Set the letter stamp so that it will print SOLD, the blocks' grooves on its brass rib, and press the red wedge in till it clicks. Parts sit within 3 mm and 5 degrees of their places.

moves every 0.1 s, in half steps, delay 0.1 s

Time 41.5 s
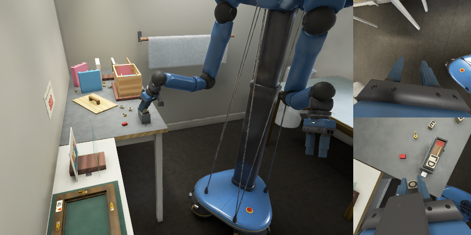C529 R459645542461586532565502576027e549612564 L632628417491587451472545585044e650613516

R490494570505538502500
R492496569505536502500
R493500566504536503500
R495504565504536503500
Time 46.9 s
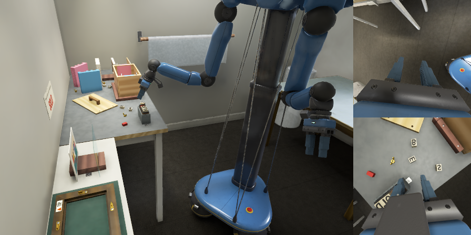C529 R449650589459591511513494599044e551613576 L632628417491587451472545585044e650613516

R495504525499462498500
R496504527501464497500
R497504526501464497500
R497506526499462498500
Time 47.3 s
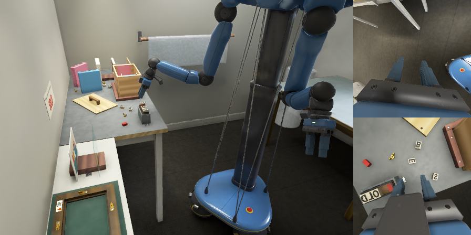C529 R448651595459591499485494599044e549612579 L632628417491587451472545585044e650613516

R497506526499462498500
R497504526499464498500
R499506525497464499500
R499506525497464499500
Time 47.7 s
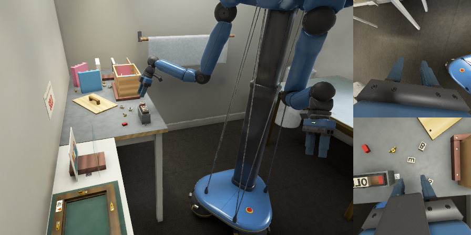C529 R448652602463592485454496589044e544611584 L632628417491587451472545585044e650613516

R499506525499464498500
R499506525500462500500
R499508525498462501500
R501508524496464500500
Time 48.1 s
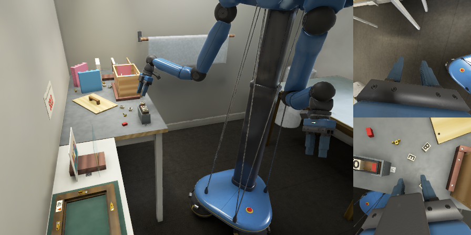C529 R448654607469591474430497571044e538608589 L632628417491587451472545585044e650613516

R502510526496464500500
R502512526497464499500
R501512524497464499500
R504518525496464500500
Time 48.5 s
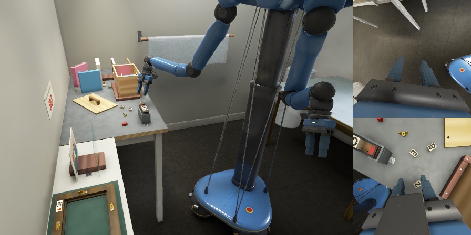C529 R448656612477591464415499552044e532605594 L632628417491587451472545585044e650613516

R504524525496464502500
R504536521496468502500
R504548516497474499500
R503550510500486500500
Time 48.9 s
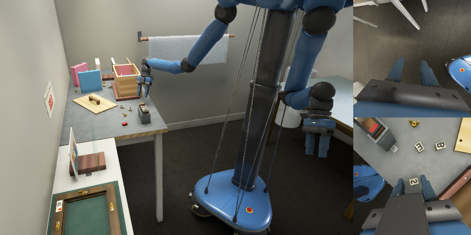C529 R449663617487589456404500529044e525600601 L632628417491587451472545585044e650613516

R502542504
R500524500
R500506500500500500500
hold
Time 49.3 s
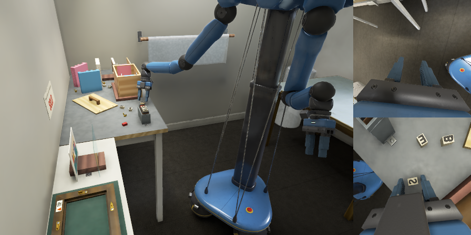C529 R449671618489589456403500525044e521597603 L632628417491587451472545585044e650613516

hold
R499508498500498500500
R497516495
R497516495500498500500
R498512496
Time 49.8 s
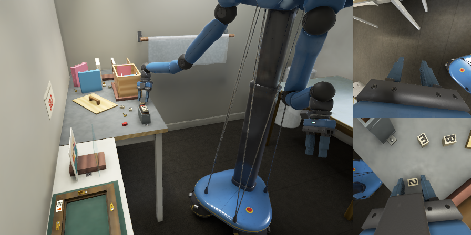C529 R449673617490589456403500523044e519595604 L632628417491587451472545585044e650613516

R499506498
hold
hold
R502500499500500500460
R502500499500500500460
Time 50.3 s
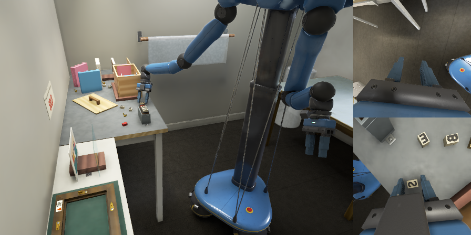C529 R448674617490589456403500523044e519595604 L632628417491587451472545585044e650613516

R500500500500500500460
hold
R500498500500500500467
hold
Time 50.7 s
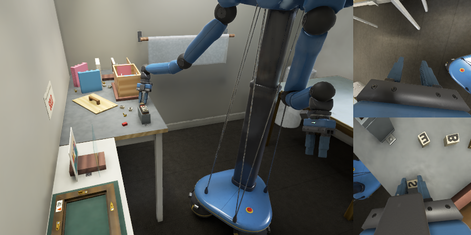C529 R448675617490589456403500523027e519595604 L632628417491587451472545585044e650613516

R500500500
hold
hold
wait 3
R500478500
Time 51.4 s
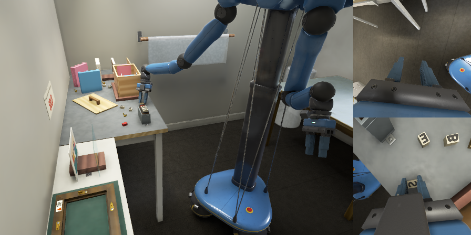C529 R448675617490589456403500523027e519595604 L632628417491587451472545585044e650613516

R500454500
R499444494502512499500
R499444485504526498500
R498454479504534498500
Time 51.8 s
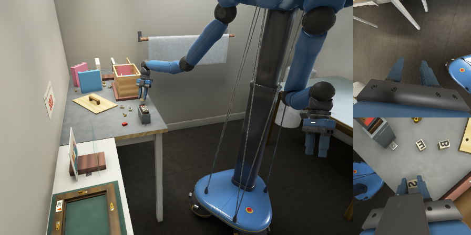C529 R448665616487590458404500529027e523598602 L632628418491587451472545585044e650613516

R497466477504536498500
R496478478502536499500
R496482479502536499500
R498486479504538498500
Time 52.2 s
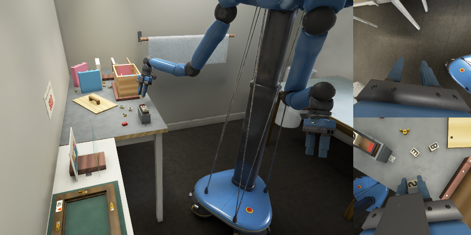C529 R447658611477591465416500554027e531604595 L632628417491587451472545585044e650613516

R498486479504538498500
R498486479503536501500
R498488479503536501500
R500490478502536499500
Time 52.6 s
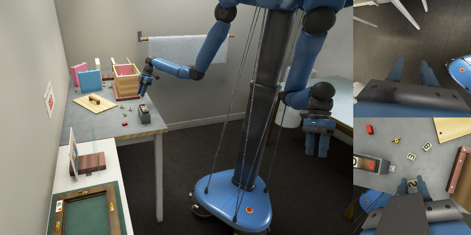C529 R447655606469592475435499576027e537608589 L632628417491587451472545585044e650613516

R501490479502538499500
R501490479502538499500
R502492477500536500500
R503490479500536500500
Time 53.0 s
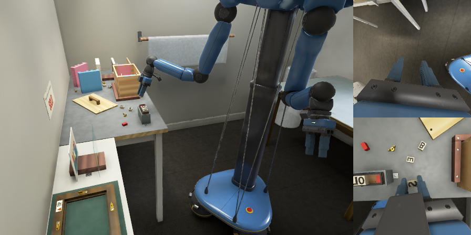C529 R447653601464592487460498592027e542610584 L632628417491587451472545585044e650613516

R503490479500536500500
R503492479500536500500
R503492479500538500500
R503492479500538500500
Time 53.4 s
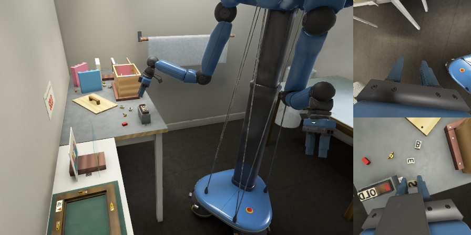C529 R448650596462592499491498600027e547612580 L632628417491587451472545585044e650613516

R504492478500536500500
R504492478500536500500
R505492479501538502500
R505492479499538503500
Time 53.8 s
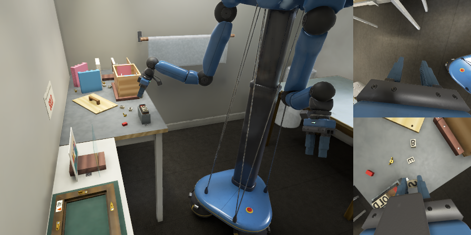C529 R449649591462592510520497598027e548612577 L632628417491587451472545585044e650613516

R504492478498536501500
R506494477500536500500
R507494479501536502500
R507494479501538502500
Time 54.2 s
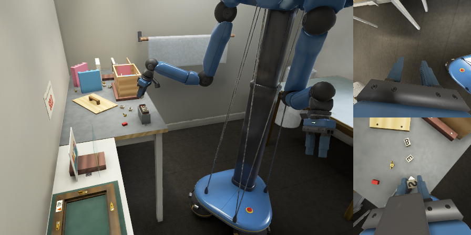C529 R450647586466592521547498588027e548612575 L632628417491587451472545585044e650613516

R507494479501538502500
R507494479501536502500
R507496479499536503500
R509496478501538502500
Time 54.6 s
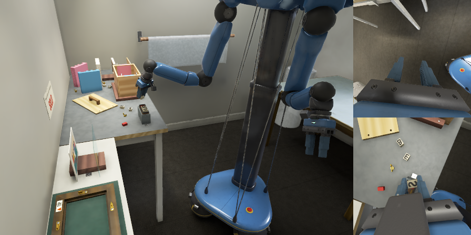C529 R452646582471591529568498574027e546612573 L632628417491587451472545585044e650613516

R509496478502538504500
R509500478502536504500
R510502479501536502500
R508506480503534501500
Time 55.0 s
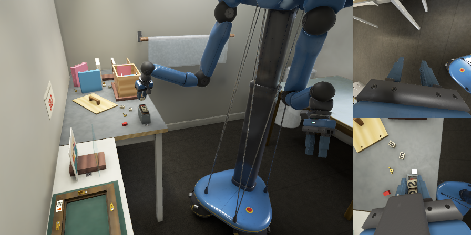C529 R454646576480590539588499548027e542611570 L632628417491587451472545585044e650613516

R507510483504528503500
R505522488501520502500
R502528495498510501500
R502518499
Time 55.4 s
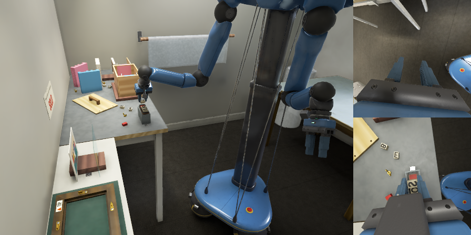C529 R455650573485589543594500534027e540610568 L632628417491587451472545585044e650613516

R503506501500500500500
R500500500
hold
hold
hold
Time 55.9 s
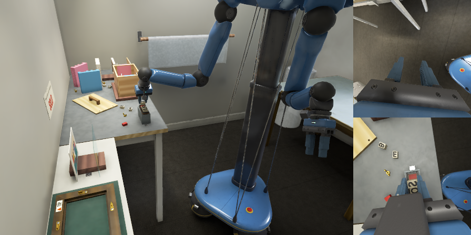C529 R455651573485589543594500533027e540610568 L632628417491587451472545585044e650613516

R502510499
R502518499
R502518499
R502514499
R502508499
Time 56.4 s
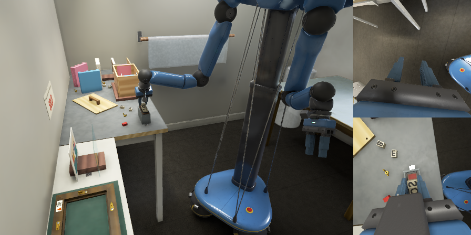C529 R455654573485589543594500533027e541610568 L632628417491587451472545585044e650613516

R502504499
R502504499
R502504499
R503504496
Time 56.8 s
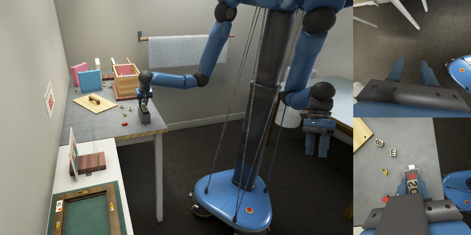C529 R455656573485589543594500533027e541610569 L632628417491587451472545585044e650613516

R502504495
R502502495
hold
hold
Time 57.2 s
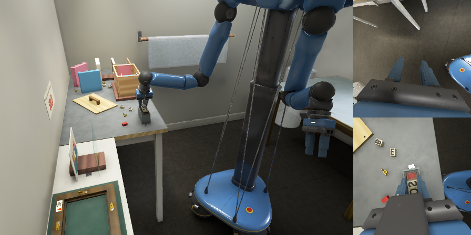C529 R455657573485589543594500533027e541610568 L632628418491587451472545585044e650613516

hold
R501500497500500500500
hold
R501498497
hold
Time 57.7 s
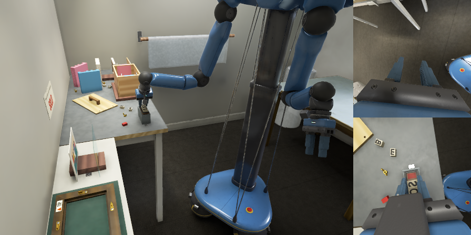C529 R455657573485589543594500533027e541610568 L632628418491587451472545585044e650613516

R501500497500500500517
hold
hold
hold
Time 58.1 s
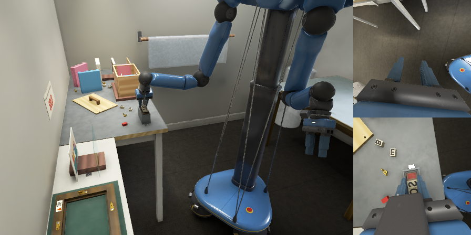C529 R455657573485589544594500533027e541610568 L632628418491587451472545585044e650613516

hold
hold
hold
hold
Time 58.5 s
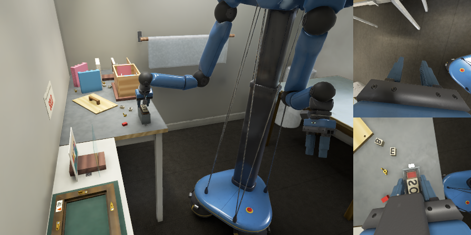C529 R456657572485589543594500533044e541610568 L632628417491587451472545585044e650613516

hold
hold
R499498503497500499500
hold
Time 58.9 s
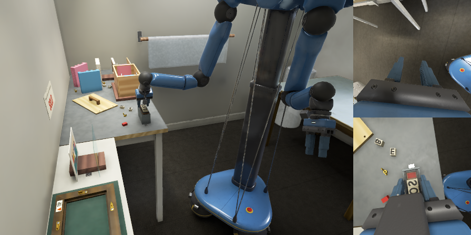C529 R456657573485589543594500533044e541610568 L632628417491587451472545585044e650613516

R501498502500500500500
hold
R500500500
hold
R501486497
R499466494
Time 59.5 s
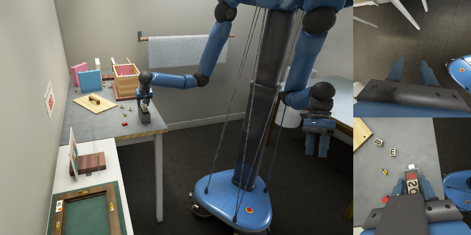C529 R456656573485589543594500533044e541610568 L632628417491587451472545585044e650613516

R485458483496492504500
R469460469491480509500
R454474453491474509500
R447492444493470508500
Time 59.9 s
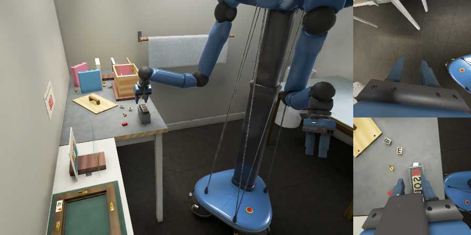C529 R452648569479590538592504540044e540610568 L632628417491587451472545585044e650613516

R443512435498470505500
R443528430506472504500
R449544434511476499500
R455556446516480496500
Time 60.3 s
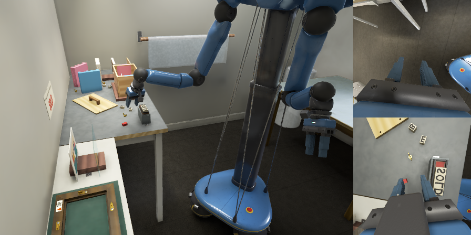C529 R440650555468589532580508559044e533607563 L632628418491587451472545585044e650613516

R466564468514486497500
R477568489508494498500
R486558503
R490544507
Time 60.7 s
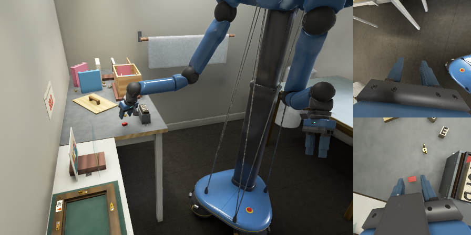C529 R432664547467587537574500567044e524601557 L632628417491587451472545585044e650613516

R496526506
hold
hold
hold
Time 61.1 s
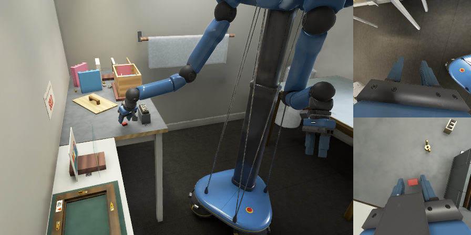C529 R430671548466587537574500567044e521600556 L632628418491587451472545585044e650613516

hold
R497510504
R496518504
R496518504
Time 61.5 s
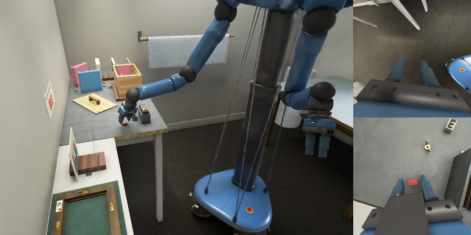C529 R430672548466587537574500567044e520599556 L632628417491587451472545585044e650613516

R496514502
hold
R500500500
R501500502500500500460
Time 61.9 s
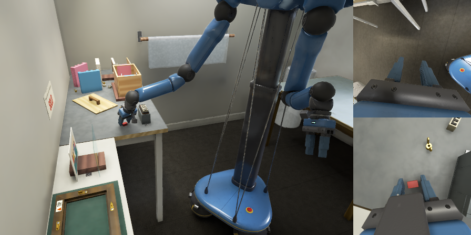C529 R429675549466587537574500567044e519598556 L632628417491587451472545585044e650613516

R501500502500500500460
R500500500500500500460
hold
R500498500500500500463
R502498499
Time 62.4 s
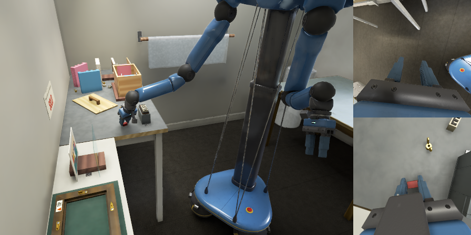C529 R429675549466587537574500567027e519598556 L632628417491587451472545585044e650613516

hold
R500500500
hold
hold
hold
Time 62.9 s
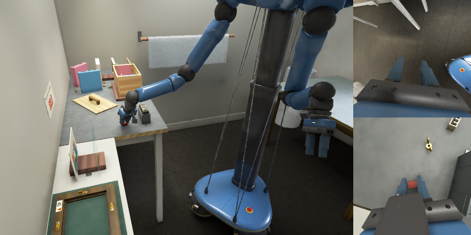C529 R429675549466587537574500567027e519598556 L632628417491587451472545585044e650613516

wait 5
R501500497
hold
hold
hold
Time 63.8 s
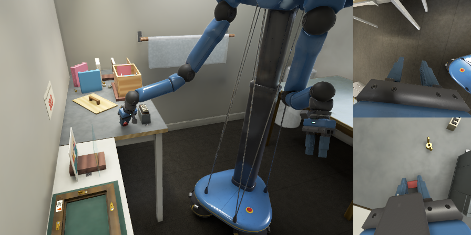C529 R429675548466587537574500567027e519598556 L632628417491587451472545585044e650613516

R501480502
R503460505
R509444518495504503500
R518434531491508504500
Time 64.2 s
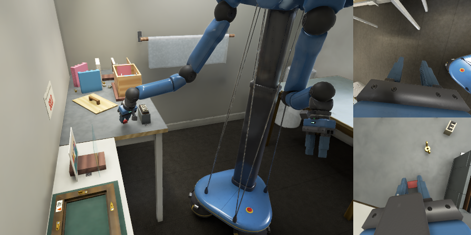C529 R430669549466587536574501567027e521600557 L632628417491587451472545585044e650613516

R530434546489512505500
R538438557488518504500
R543442564492522502500
R547446566498524501500
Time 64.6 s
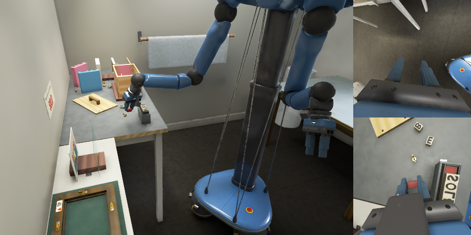C529 R438653562467589533582509557027e534607565 L632628418491587451472545585044e650613516

R551456566505528497500
R555470564510530493500
R552490555512526492500
R542508544512522492500
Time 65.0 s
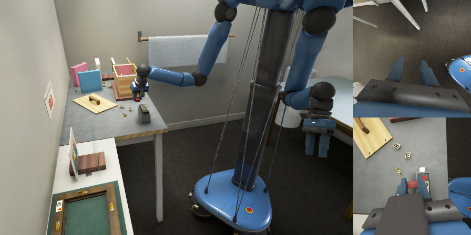C529 R450646575478588543592504539027e539610569 L632628417491587451472545585044e650613516

R527524527508514494500
R510532511
R502522504502502499500
R500506500
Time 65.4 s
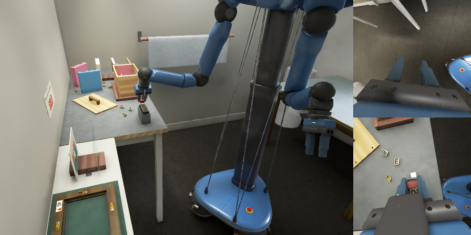C529 R453652579484586548594500533027e540610569 L632628417491587451472545585044e650613516

hold
hold
R502508499
R502516499
R503516496
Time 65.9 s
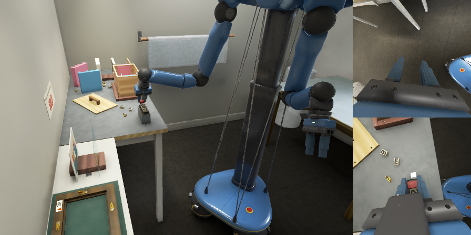C529 R453653579484586548594500533027e541610569 L632628417491587451472545585044e650613516

R502510495
R500508496
R500508500
R500506500
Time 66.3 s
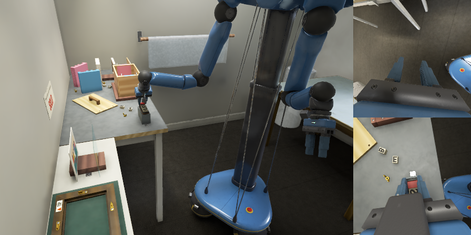C529 R454655578483586548594500533027e541610569 L632628417491587451472545585044e650613516

R502506499
R500504500
hold
hold
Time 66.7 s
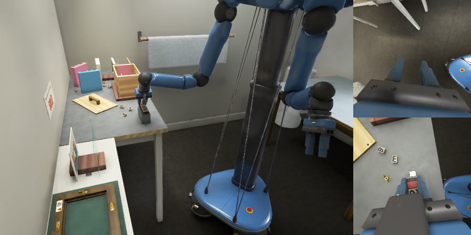C529 R454656578484586548594500533027e541610569 L632628418491587451472545585044e650613516

R502506499
R502512499
R502516499
R502522499
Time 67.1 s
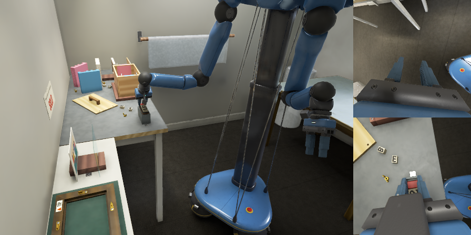C529 R454657578483586548594500533027e541610569 L632628418491587451472545585044e650613516

hold
hold
hold
R502512499496500497500
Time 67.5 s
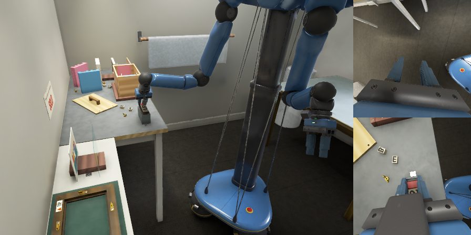C529 R454657578483586548594501533027e541610569 L632628418491587451472545585044e650613516

R502502499496500497511
R502500499
hold
hold
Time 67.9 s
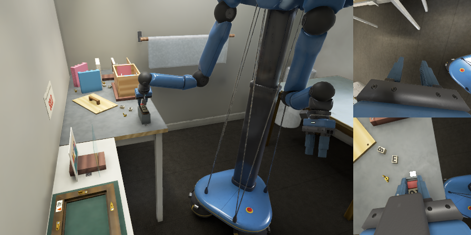C529 R453657578483586548594500533033e541610569 L632628418491587451472545585044e650614516

hold
hold
hold
hold
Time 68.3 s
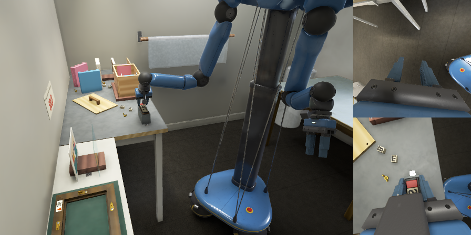C529 R454657578484587547594500533038e541610569 L632628417491587451472545585044e650614516

hold
R500478500500500500522
R502456499497500504500
R506446490488494508500
